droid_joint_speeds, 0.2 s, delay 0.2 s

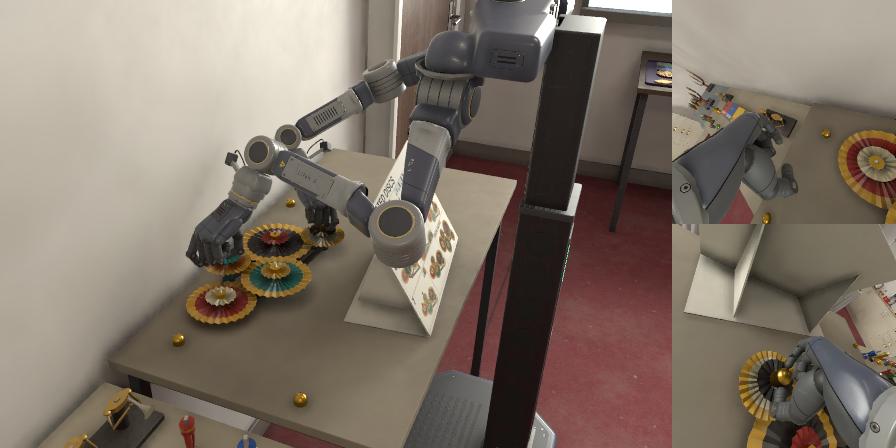R joints -5 64 -92 40 110 -81 -114, 417 59 863, 0 0 -100, -89 45 0, 19, tips 17 23 106, 17 70 108, 6 44 74, -10 40 64, -22 39 59. L joints 85 59 -84 100 26 -86 67, 444 481 1003, -1 0 -100, -54 -84 1, 19, tips 16 -23 107, 17 -71 108, 6 -43 74, -10 -40 66, -21 -39 59. Torso joints 686. Base. Camera -201 1402 1735, 34 -79 -50, -92 -40 0

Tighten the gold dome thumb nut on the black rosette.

[-0.05, 0.00, 0.02, -0.09, 0.02, -0.04, -0.05, 0.80, 0.000, 0.000, 0.000, 0.000, 0.000, 0.000, 0.000, 0.000, 0.000, 0.000, 0.000, 0.000, 0.000, 0.000, 0.000, 0.00, 0.00, 0.00, -0.02, 0.01, 0.02, -0.01, 0.80, 0.000, 0.000, 0.000, 0.000, 0.000, 0.000, 0.000, 0.000, 0.000, 0.000, 0.000, 0.000, 0.000, 0.000, 0.000, 0.000, 0.000, 0.000, 0.00]
